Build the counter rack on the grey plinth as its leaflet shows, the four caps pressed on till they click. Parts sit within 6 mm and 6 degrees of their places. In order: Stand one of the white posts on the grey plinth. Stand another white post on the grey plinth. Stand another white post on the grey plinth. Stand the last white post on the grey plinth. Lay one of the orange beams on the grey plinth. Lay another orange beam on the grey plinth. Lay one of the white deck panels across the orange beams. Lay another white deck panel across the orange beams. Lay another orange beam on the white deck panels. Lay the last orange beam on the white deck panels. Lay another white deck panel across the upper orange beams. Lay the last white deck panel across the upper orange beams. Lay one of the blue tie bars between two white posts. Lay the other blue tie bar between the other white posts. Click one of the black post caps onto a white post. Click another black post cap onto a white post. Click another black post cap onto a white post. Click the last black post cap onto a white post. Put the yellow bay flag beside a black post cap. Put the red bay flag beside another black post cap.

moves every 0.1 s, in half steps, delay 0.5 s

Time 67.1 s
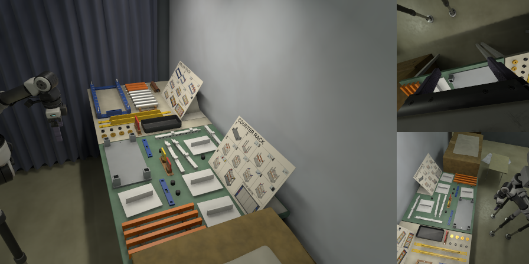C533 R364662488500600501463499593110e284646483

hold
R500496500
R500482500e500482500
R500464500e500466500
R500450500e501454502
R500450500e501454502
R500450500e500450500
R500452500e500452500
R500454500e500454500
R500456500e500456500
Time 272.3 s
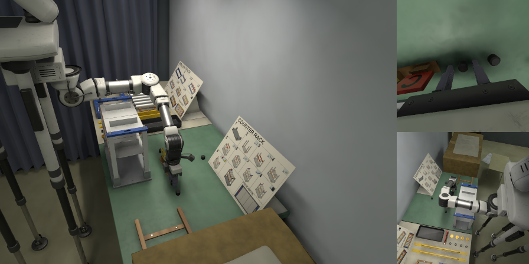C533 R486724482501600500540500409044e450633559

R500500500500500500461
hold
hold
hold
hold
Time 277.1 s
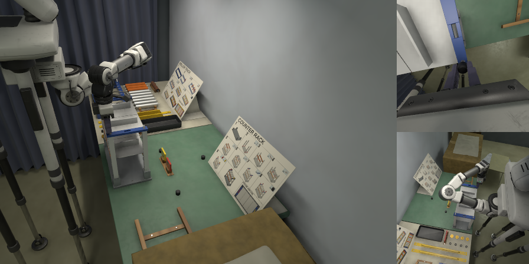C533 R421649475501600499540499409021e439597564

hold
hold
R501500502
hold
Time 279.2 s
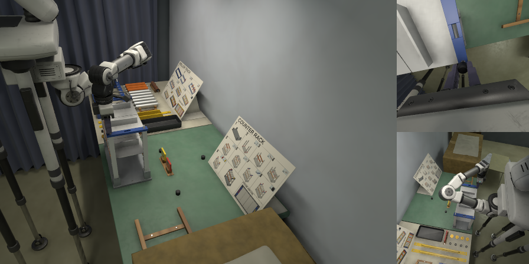C533 R420649475501600499540499409021e439596564

R500484500
hold
hold
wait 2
R501502502
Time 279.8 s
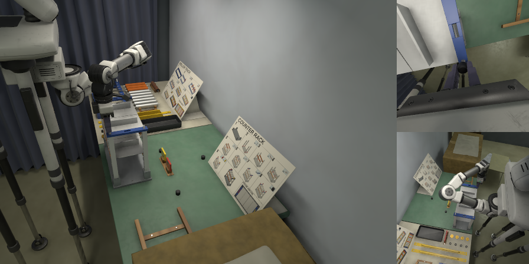C533 R420647476501600499540499409021e439596564

R503506500
R504510499
R504512499
R502512499
R502512499
R500512500
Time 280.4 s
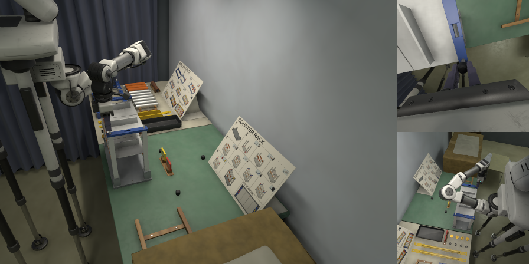C533 R420647476501600499540499409021e438595564

R500512500
R500512500
R500512500
R500512500
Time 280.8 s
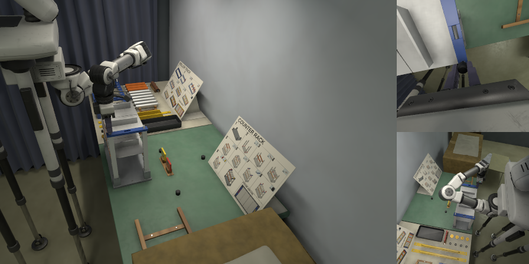C533 R421649476501600499541499409021e439596564

R500514500
R500514500
R500500500
hold
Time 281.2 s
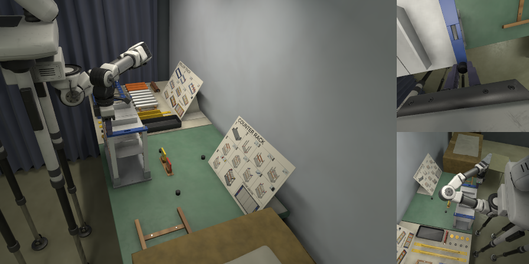C533 R421651475501600499540499409021e439597564

hold
hold
hold
hold
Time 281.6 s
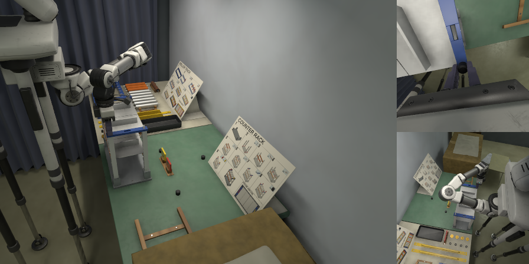C533 R421652475501600499540499409021e439597564

R501500502500500500512
hold
hold
hold
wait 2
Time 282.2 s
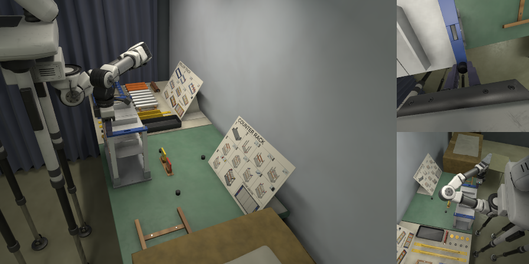C533 R421652475501600499540499409021e439597564

R508472504
R522448511500498500512
R552452529500492500500
R580476544500488500500e480522548
R598494556501486502500e479532551
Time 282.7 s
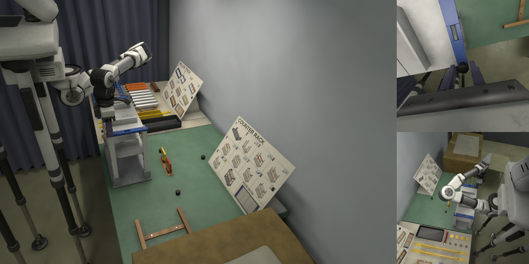C533 R421652476501600499540499409033e439597565

R601500557503486500500e480528545
R599502555502486499500e480524538
R599500555502486499500e484522533
R601502557502486499500
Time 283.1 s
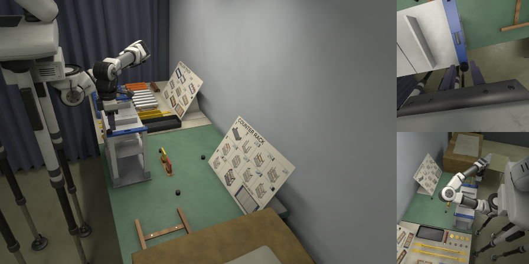C533 R428644479501600499543499410033e435597571

R601506557502486499500
R598514553500486497500
R598520553499486498500
R595530553500486500500e503526508
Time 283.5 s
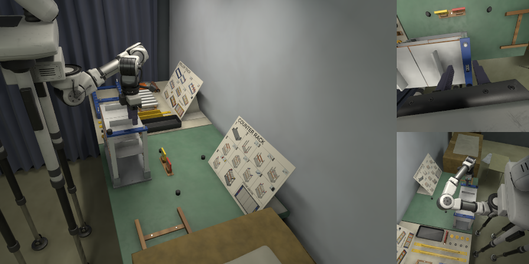C533 R445644489500600500551500414045e433602577

R594538551502486499500e508530504
R590548549502486499500
R590554549500486497500
R588558549500486497500
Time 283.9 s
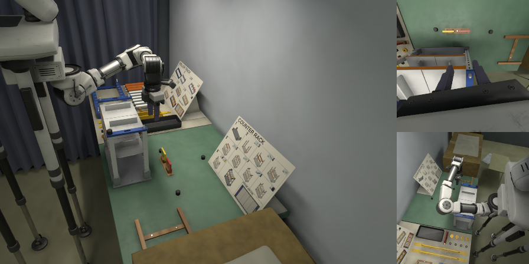C533 R465645500500600500559500419045e430605582

R588558549500488497500
R586558547502488499500
R588558546502488499500
R588558546502486499500
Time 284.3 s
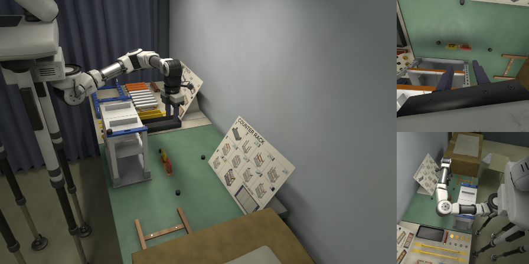C533 R484652511500600501567500425045e432611583

R585558545500488497500
R575562541500488497500
R562564533500492497500
R540556519502494499500
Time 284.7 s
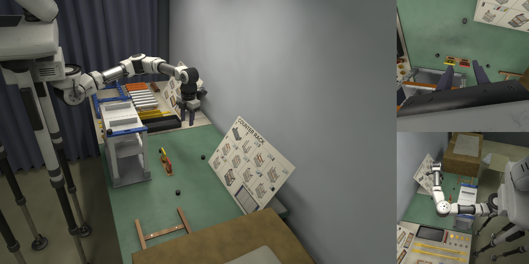C533 R501663521500600501573500432045e435616581

R519542506
R504522499
R500508500499500498500
hold
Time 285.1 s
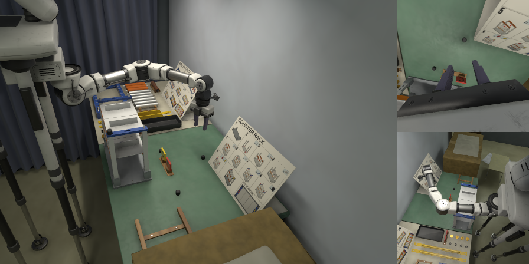C533 R519676531500600501579500439045e441624574

hold
R500500497
hold
hold
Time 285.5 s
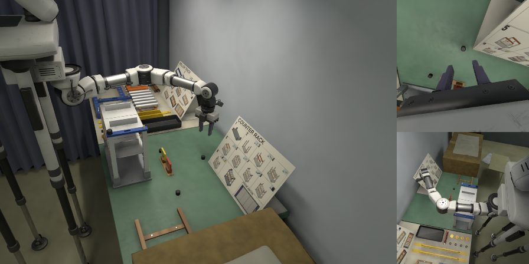C533 R523683533500600502580501440045e442627573

R502500499
hold
hold
hold
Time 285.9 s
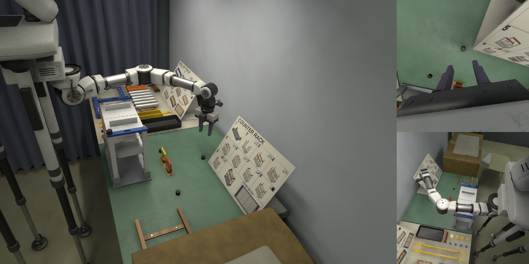C533 R523683533501600501580500440045e442627574

hold
R499500498e499480498
Re499460496
R500500500e499442491
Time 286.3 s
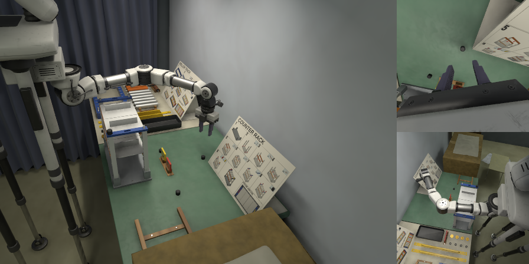C533 R523683533501600501580500440045e442627573

Re498436487
Re499442484
R498500501e500456486
Re499474491
hold
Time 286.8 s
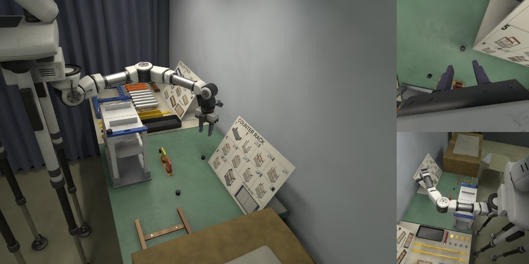C533 R523683533501600501580500440045e442620572

hold
hold
R501526502
R501552502
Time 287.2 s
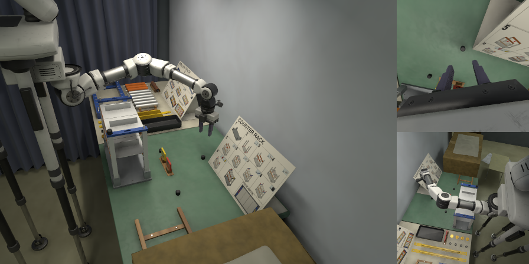C533 R523683533501600501580500440045e441611570

R501572502
R500574500
R500574500
R501574502
R501574502
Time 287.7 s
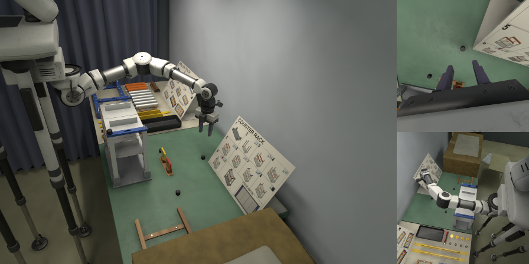C533 R523685533501600501580500440045e441611570

R501570502
R500556500
R500540500499500498500
R500520500
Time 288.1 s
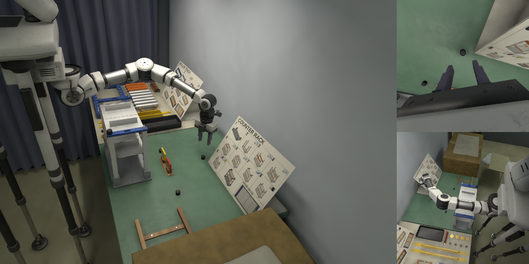C533 R523701533501600501580500440045e444621569

hold
hold
hold
hold
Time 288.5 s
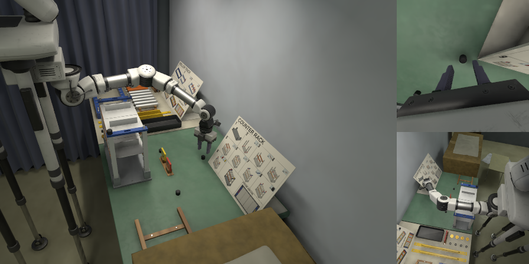C533 R523713533501600501580500440045e445627568

hold
R501500502
hold
R500500503
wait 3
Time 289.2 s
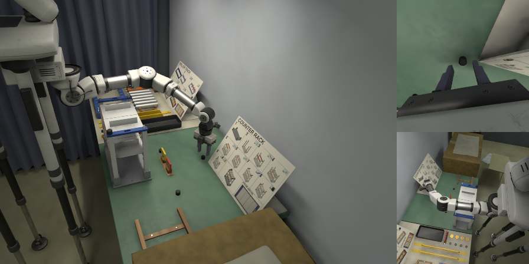C533 R523715533501600500580499440045e445628569

R499522498
R499542498501500502500
R499548498
R499536498
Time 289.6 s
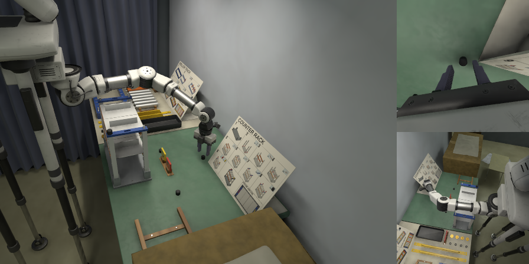C533 R523715534501600500580499440045e445628569

R500520500
hold
hold
R499500498500500500460
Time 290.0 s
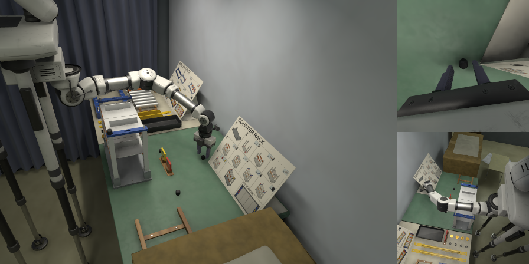C533 R523721533501600501580500440045e445630568

R500500500500500500460
R500500500500500500460
hold
R499500498500500500464
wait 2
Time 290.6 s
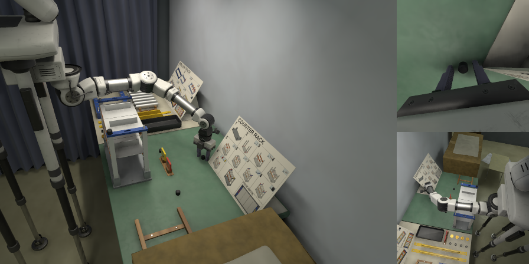C533 R523724533501600501580500440045e446633567

hold
hold
hold
R497466502
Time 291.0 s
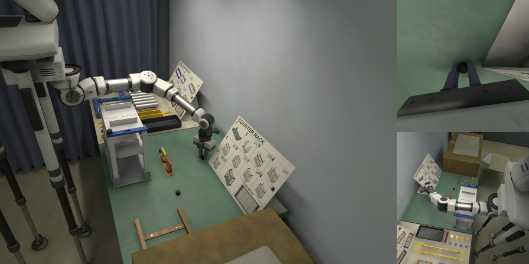C533 R523724533501600501580500440021e446633567

R486432505
R460412513
R430420522498500501500
R413426526
R409430527
R409430527
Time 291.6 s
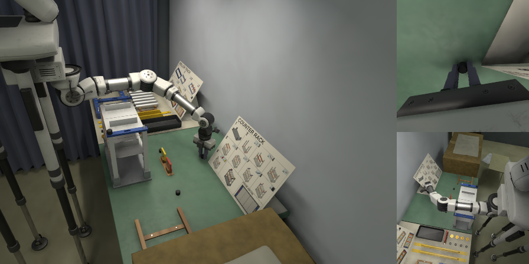C533 R522718534501600501580500440021e445629569

R407432528
R407432528
R406432526e416466554
R407430528e410492560
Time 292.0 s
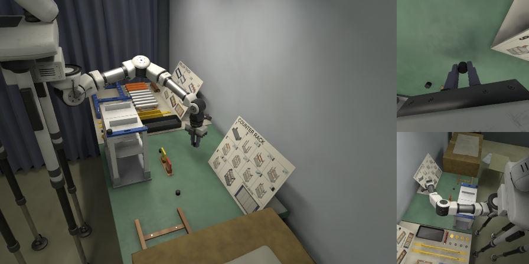C533 R509705537501600501580499440021e437618579

R407430528e407506560
R409430527e408512554
R409430527e406502544
R410432529e404488533
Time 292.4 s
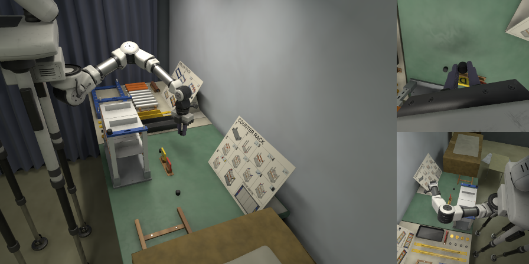C533 R491691543501600501580499440021e422604590

R407432528e402500531
R407430528e402506527
R407430528e399500519
R410432529
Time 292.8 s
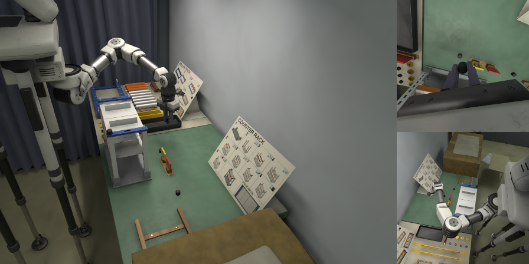C533 R472677548501600501580500440021e403604601

R409432527
R407432528498500501500
R407432528
R412444527e392496485
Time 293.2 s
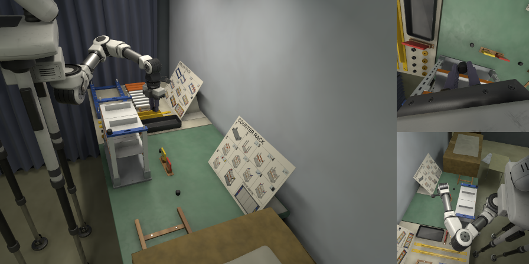C533 R454663554501600501580500440021e384603607

R420462524e403498480
R447494515
R476516507
R497520502
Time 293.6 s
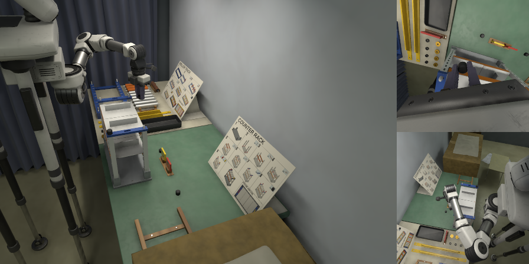C533 R435650559501600501580500440021e362601608

R500510500
hold
hold
hold
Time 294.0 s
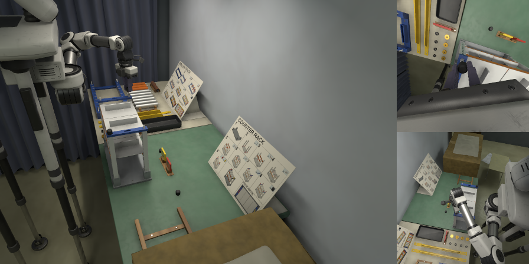C533 R422645563500600500580500440021e343601605

hold
R500504500
R500510500
R500512500
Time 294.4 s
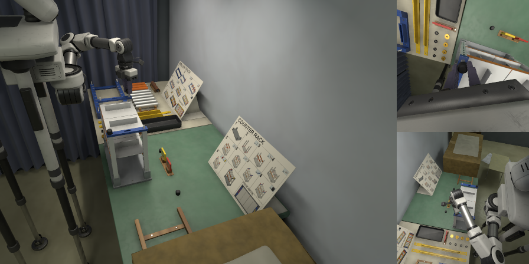C533 R422647563500600500580500440021e343602605

R500512500
R500512500
R500514500
R500512500
R499512498
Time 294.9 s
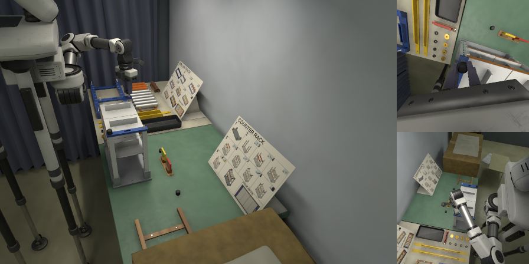C533 R422648563500600500580500440021e343603606

R499512498
R500514500
R500514500
R500500500500500500500
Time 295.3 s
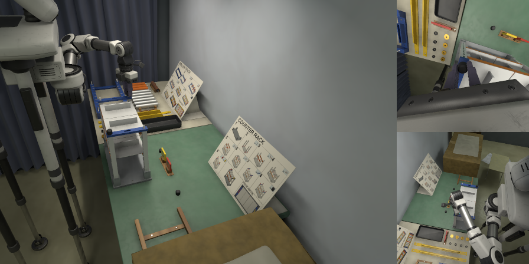C533 R422651563500600500580500440021e343603606

hold
hold
hold
hold
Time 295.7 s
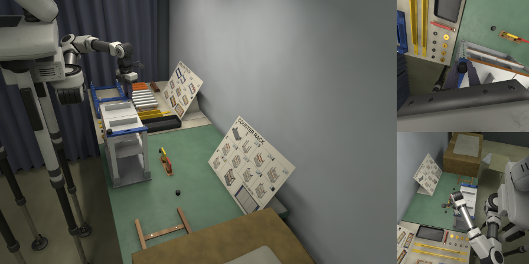C533 R422652563501600501580500440021e343604606

hold
R500500500500500500512
hold
hold
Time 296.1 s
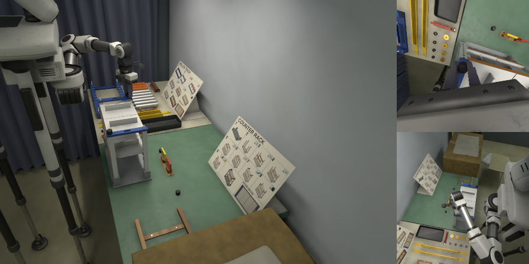C533 R422652563501600501580500440021e343604606

hold
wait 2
R509468499498498501500
R525436497498496501511
R562430491500492500500
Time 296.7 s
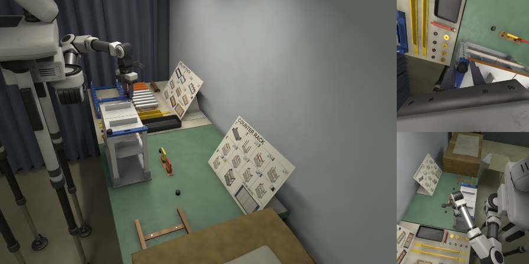C533 R422652563501600501580500440033e342604606

R589454481500490500500e598450497
R598490459500488500500e626484510
R590522437500486500500e631502509
R573546420500486500500e634524507
R561560413500486500500e620518497
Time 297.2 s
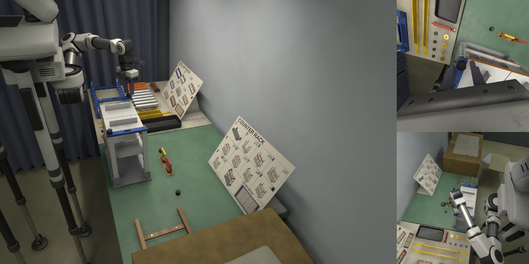C533 R425644563500600500581500442033e348598605

R552568410499488498500e616532492
R549568412500488497500e615534483
R547570411499488498500e612532475
R549570410500488500500e610516462
